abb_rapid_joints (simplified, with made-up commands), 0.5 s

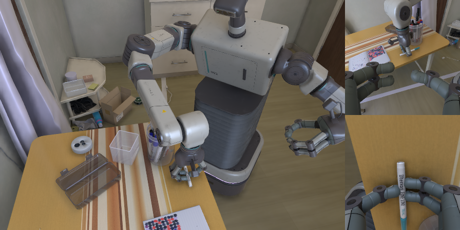R joints 128 3 -108 62 -72 80 -79, 678 82 718, -1 0 -100, 70 -71 -1, 4, tips 0 -11 128, 12 10 130, -12 10 130. L joints 31 67 24 112 -63 79 -142, 574 310 943, 40 -77 -50, -92 -35 -19, 25, tips 0 22 129, 12 -20 130, -12 -20 130. Torso joints 35. Camera 1119 280 1412, -64 -39 -66, -54 84 3
T_ROB_R: MoveAbsJ [128.4,2.9,-107.6,61.9,-71.6,80.5,-78.9], v10, fine, tool0;
T_ROB_R: g_MoveTo 3.8;
T_ROB_R: Set_thumb [0.0,-11.2,127.8];
T_ROB_R: Set_index [11.5,9.8,129.5];
T_ROB_R: Set_middle [-11.5,9.6,129.6];
T_ROB_L: MoveAbsJ [31.5,66.7,23.8,112.3,-62.6,78.5,-142.2], v10, fine, tool0;
T_ROB_L: g_MoveTo 24.5;
T_ROB_L: Set_thumb [0.0,21.7,129.0];
T_ROB_L: Set_index [11.5,-20.0,130.1];
T_ROB_L: Set_middle [-11.5,-20.0,130.1];
Set_torso [34.5];

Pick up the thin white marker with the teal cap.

T_ROB_R: MoveAbsJ [130.5,3.0,-105.4,61.0,-70.5,82.3,-79.1], v80, fine, tool0;
T_ROB_R: g_MoveTo 0.0;
T_ROB_R: Set_thumb [0.0,0.7,120.7];
T_ROB_R: Set_index [11.5,-1.0,123.6];
T_ROB_R: Set_middle [-11.5,-1.3,123.6];
T_ROB_L: MoveAbsJ [33.6,69.6,19.3,111.8,-61.5,75.4,-139.0], v40, fine, tool0;
T_ROB_L: g_MoveTo 24.4;
T_ROB_L: Set_thumb [0.0,21.4,128.9];
T_ROB_L: Set_index [11.5,-20.2,130.2];
T_ROB_L: Set_middle [-11.5,-20.2,130.2];
